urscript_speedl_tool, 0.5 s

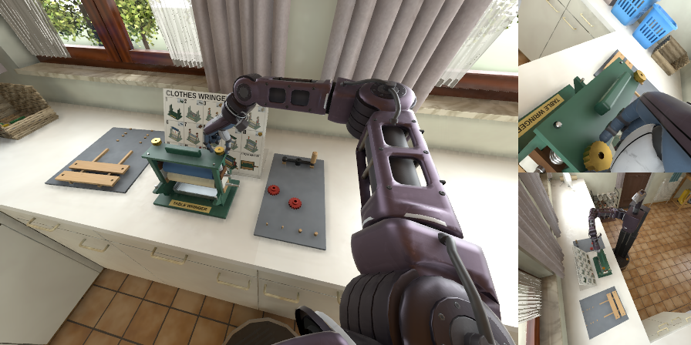R -119 352 432, -1 100 0, -99 -1 12, 21, tips 12 16 105, 13 62 106, 5 36 62, -8 34 56, -18 33 50. Base. Head -28 46. Camera 560, 0 72 69, 100 0 0

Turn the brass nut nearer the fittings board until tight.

speedl(in_tool([0.001, -0.001, 0.002, 0.02, 0.00, 0.00]), a=5)
rq_move(255)
set_thumb([0.000, 0.013, 0.000])
set_index([0.000, -0.021, 0.000])
set_middle([0.000, 0.000, 0.000])
set_ring([0.000, 0.000, 0.000])
set_little([0.000, 0.000, 0.000])
set_base([0.000, 0.000, 0.000])
set_head([0.00, 0.00])
